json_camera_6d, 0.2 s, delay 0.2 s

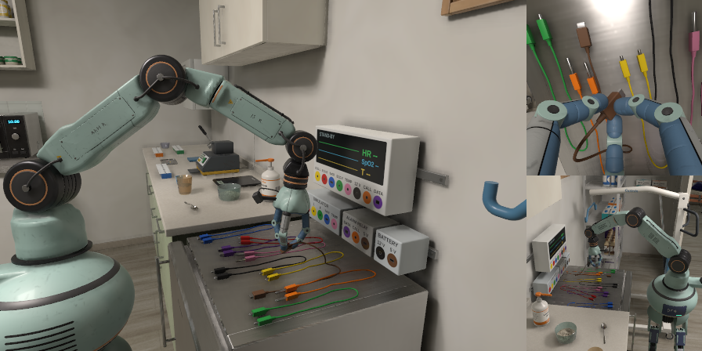R 58 173 843, -13 97 19, 32 -14 94, 12, tips 0 -16 146, 8 4 142, -15 9 146. Base. Camera 483, 0 -97 -24
{"arm": {"position": [0.058, 0.173, 0.843], "rotation": [-0.938, -0.185, 0.295, 0.322, -0.138, 0.937], "gripper": 0.012, "thumb": [0.000, -0.016, 0.146], "index": [0.008, 0.004, 0.142], "middle": [-0.015, 0.009, 0.146]}, "base": [0.000, 0.000, 0.000]}

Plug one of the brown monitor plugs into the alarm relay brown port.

{"arm": {"position": [0.100, 0.167, 0.857], "rotation": [-0.641, -0.143, 0.754, 0.757, -0.282, 0.590], "gripper": 0.000, "thumb": [0.000, -0.006, 0.141], "index": [0.002, 0.001, 0.139], "middle": [-0.004, -0.001, 0.139]}, "base": [0.000, 0.000, 0.000]}
